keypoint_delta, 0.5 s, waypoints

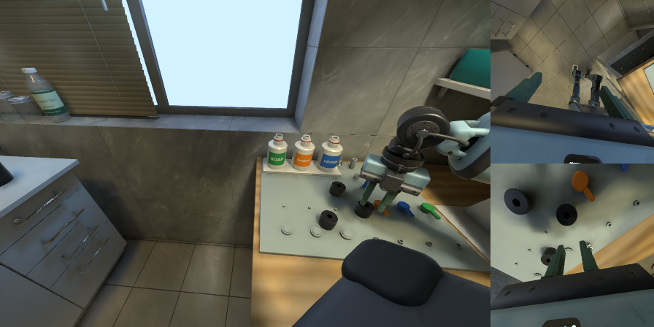R 331 349 299, -3 100 -5, 82 0 -57, 28. L -320 100 -26, 0 100 0, 84 0 54, 110. Base. Head -33 36. Camera 451, 0 59 80, 100 0 0

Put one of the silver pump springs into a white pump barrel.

R505528442493498490493498490 L500500500 B500500500
